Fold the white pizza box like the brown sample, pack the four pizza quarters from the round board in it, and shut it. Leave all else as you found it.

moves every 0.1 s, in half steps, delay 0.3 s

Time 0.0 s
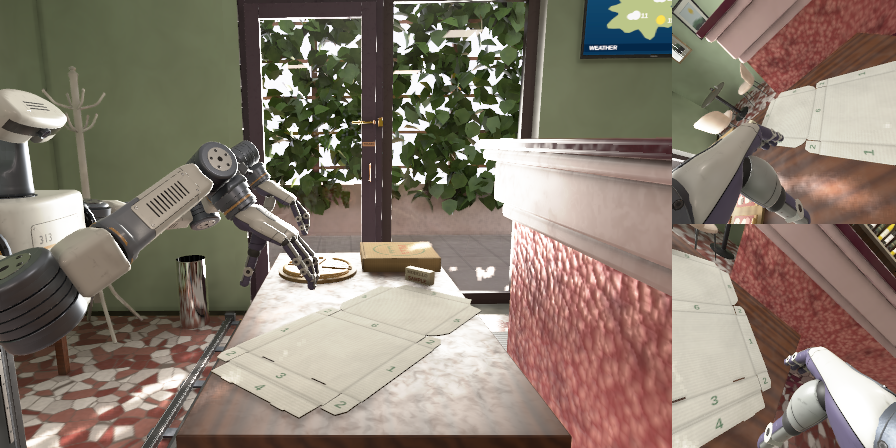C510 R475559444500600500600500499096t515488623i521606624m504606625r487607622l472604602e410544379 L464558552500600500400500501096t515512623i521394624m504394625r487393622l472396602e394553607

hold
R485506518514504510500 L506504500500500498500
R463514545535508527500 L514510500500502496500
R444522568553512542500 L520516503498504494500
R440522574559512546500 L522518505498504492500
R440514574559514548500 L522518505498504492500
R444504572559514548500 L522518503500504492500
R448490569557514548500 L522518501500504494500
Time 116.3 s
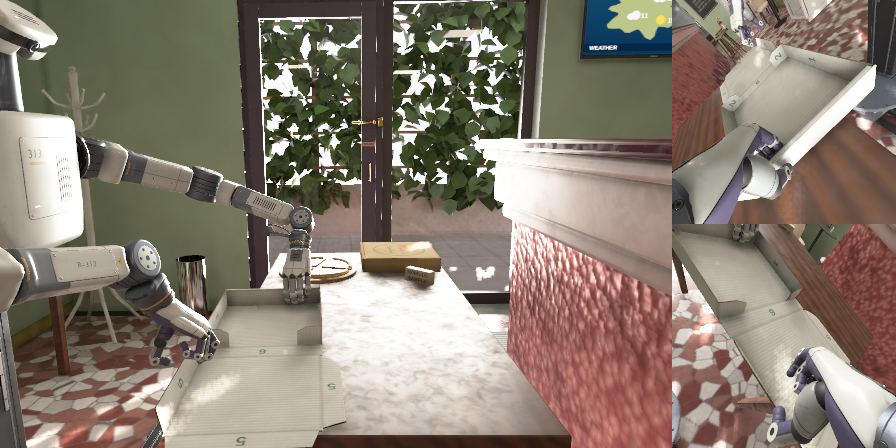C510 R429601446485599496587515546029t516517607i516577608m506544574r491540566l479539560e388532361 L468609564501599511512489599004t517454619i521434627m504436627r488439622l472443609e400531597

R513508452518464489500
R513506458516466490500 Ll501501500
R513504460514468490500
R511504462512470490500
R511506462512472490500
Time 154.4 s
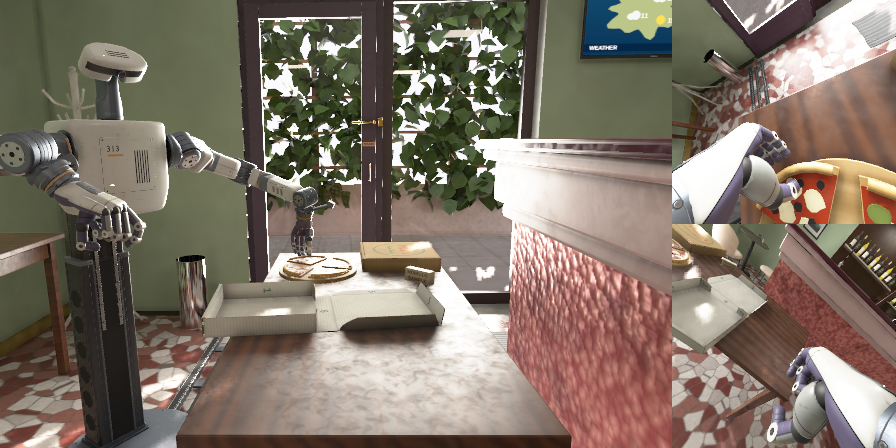C510 R397549458508600501599492508028t516517607i516577608m506544574r491540566l479539560e288507462 L473606679509595469528468410035t515479624i521428626m504428625r487427622l472425609e407530711

L498504506466500489500
L498504506466500489500
L500504506468500489500
L500502504478500491500
hold
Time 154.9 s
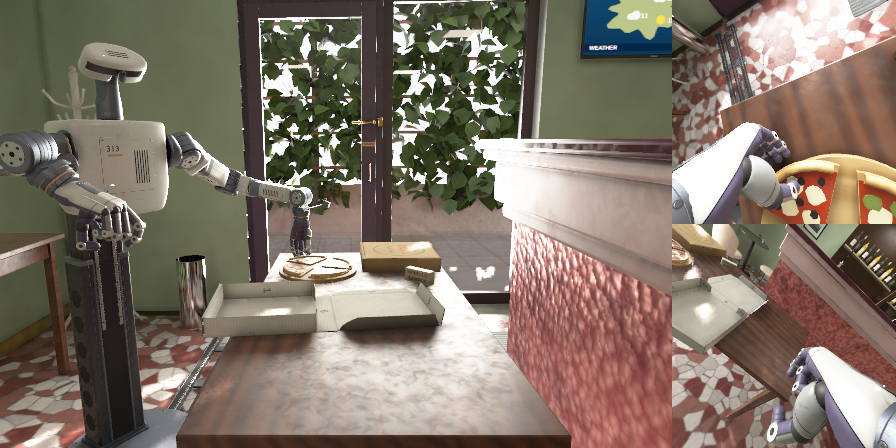C510 R397548458508600501599492508028t516517607i516577608m506544574r491540566l479539560e288507462 L472607680518579442524439424035t515479624i521428626m504428625r487427622l472425609e392539713

Lm500498501
hold
Lm500497501
L500504498500502502500t500495500i500506500m500504501r500506500l500505500
L498508494500506502500
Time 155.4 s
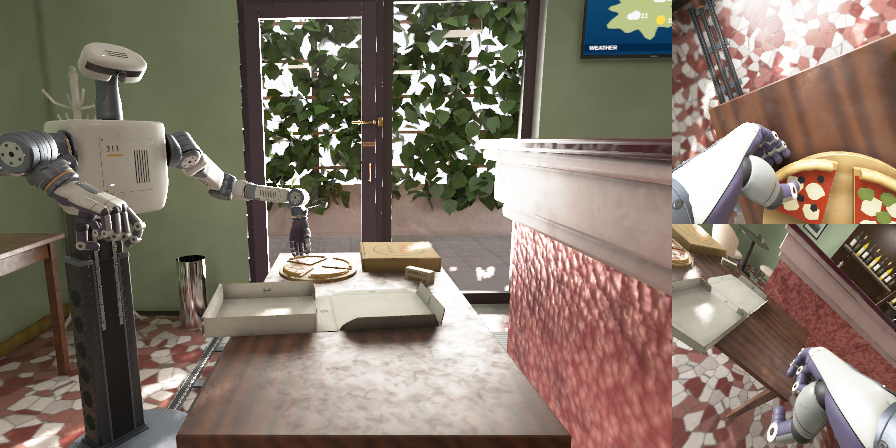C510 R397548458508600501599492508028t516517607i516577608m506544574r491540566l479539560e288507462 L472607680521571432521429432034t515479624i521428626m504430625r487427622l472425609e386544712

L496510492500508500500t500495500i500506500m500505500r500506500l500505500
L496508492500508500500t500496500i500507500m500505500r500506500l500505500
L496508494500510500500t500496500i500506500m500504500r500506500l500505500
L498510494500510500500t500496500i500507500m500504501r500506500l500505500
L498508494500508500500t500496500i500507499m500504500r500506499l500505500e504494502
Lt500495500i500507500m500504501r500506499l500505500
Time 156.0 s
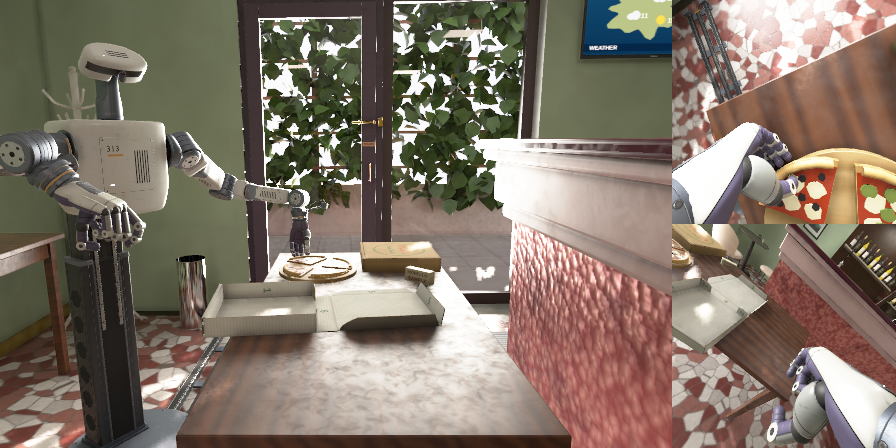C510 R397548458508600501599492508028t516517607i516577608m506544574r491540566l479539560e288507462 L471608679518571432518429431021t515473624i521436626m504437625r487435622l472431609e387544712

Lt499500500i500501500m500504501r500506500l500505500
Lt500495499i500503499m500499500r500506500l500509500
Lt501488497i499505498m500500499
Lt501481494i499508497m500501498
Lt502479493i499509496m500503498
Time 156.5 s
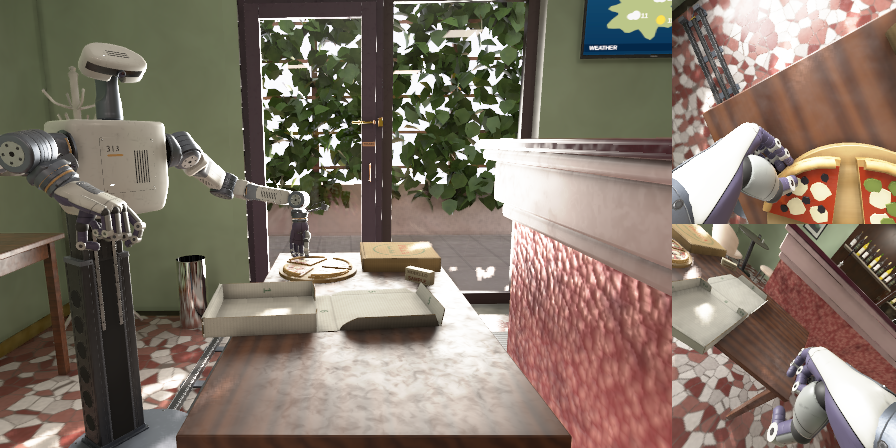C510 R397548458508600501599492508028t516517607i516577608m506544574r491540566l479539560e288507462 L471609678514571431514429431012t515471625i521444626m504444626r487444621l472440609e387543712

Li499511496m500505498r500502500l500501500
hold
Lt501488497i500508497m500502499
Lt501493498i500506498m500501500
hold
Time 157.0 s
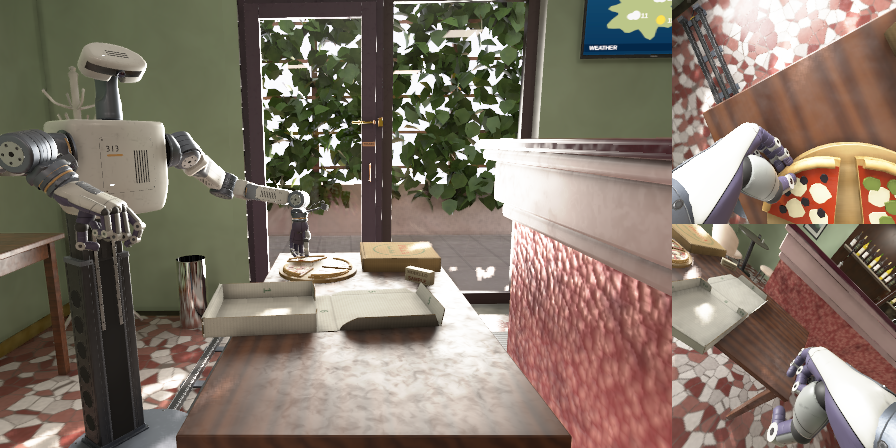C510 R396548458508600501599492508028t516517607i516577608m506544574r491540566l479539560e288507462 L471608678514571431514429431009t515468624i521444626m504444624r487449621l472447609e387543712

L500492500
L500478500
L500460498506500502500
L500450498510500502500t501492498
L500462498
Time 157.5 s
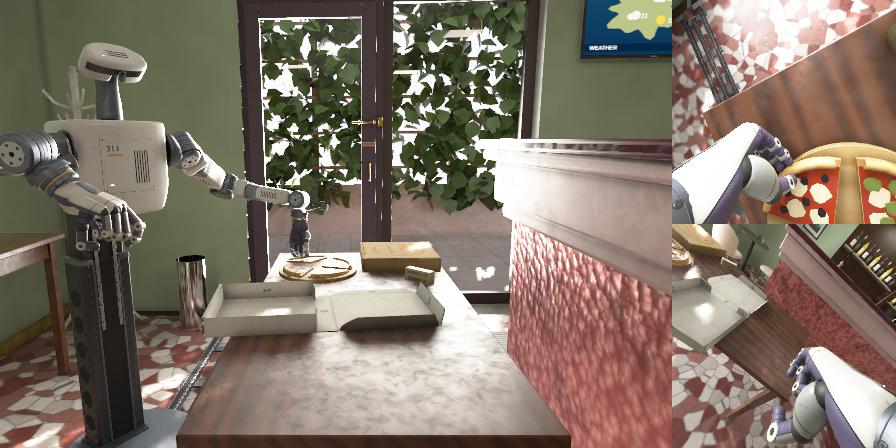C510 R397549458508600501599492508028t516517607i516577608m506544574r491540566l479539560e288507462 L471608678514571431515429431009t515469624i521445626m504445625r487450621l472448609e387543712

L500486500504500500500
L500498500
hold
hold
L500514508502500500500
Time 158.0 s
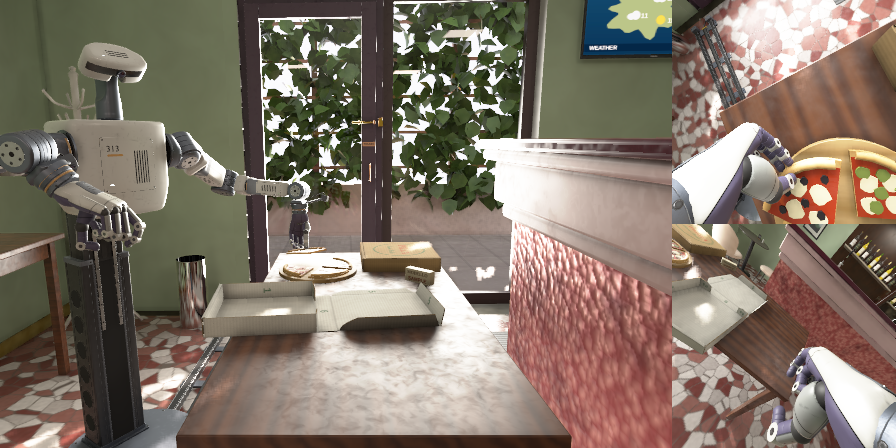C510 R397548458508600501599492508028t516517607i516577608m506544574r491540566l479539560e288507462 L471600678514574435515433427008t515468624i521445626m504445625r487450621l472448609e388540713

L498526516504500500500
L495532518506500502500
L498528512
L500522506504500500500e506496500
L500518502504500500500
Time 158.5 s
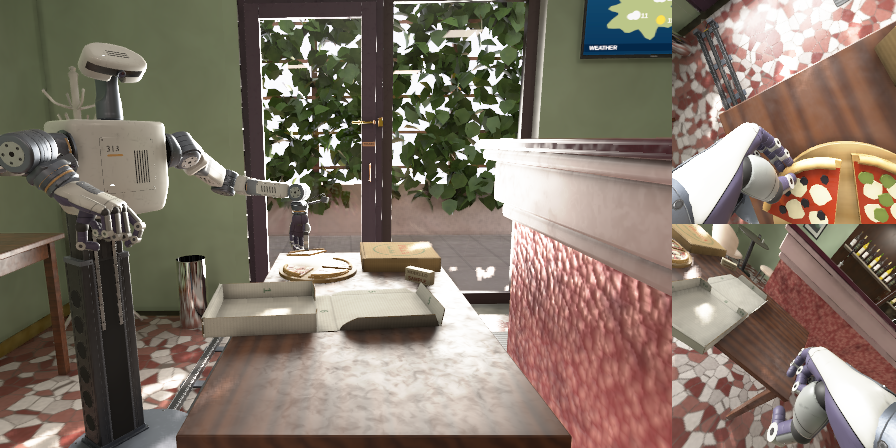C510 R397548458508600501599492508028t516517607i516577608m506544574r491540566l479539560e288507462 L471603679513575436515434426008t515468624i521445626m504444625r487450621l472448609e388540713

L500510500
Lm500502499
hold
hold
L500500498494500500500t500496499i500502499m500501499
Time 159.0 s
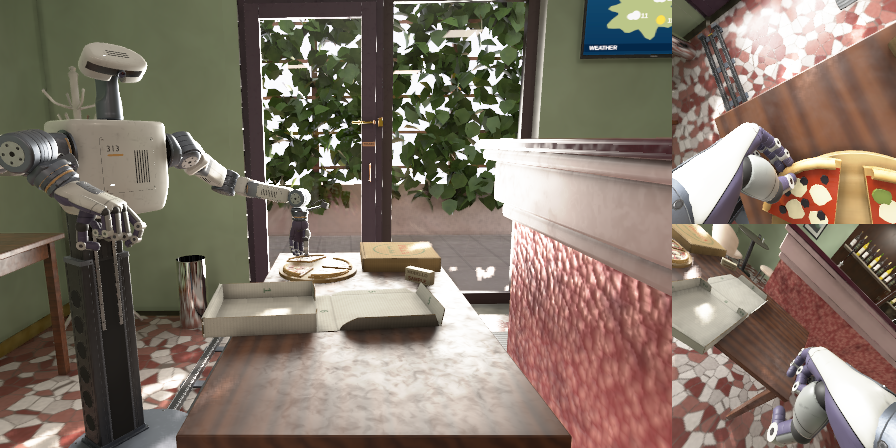C510 R397548458508600501599492508028t516517607i516577608m506544574r491540566l479539560e288507462 L470608681513578438516437424008t515468624i521445626m504444625r487450621l472448609e389540713

L500500496488500498500t500499500i500501500m500500501
L500500494486500498500t500502500i500498500m500498500r500498500l500498500
L500500494486500498500t500504500i500496500m500496500r500495500l500495500
L502500496490500498500t500507500i500489500m500492500r500487501l499488500
Lt500504500i500490500m500491500r500490500l500488500
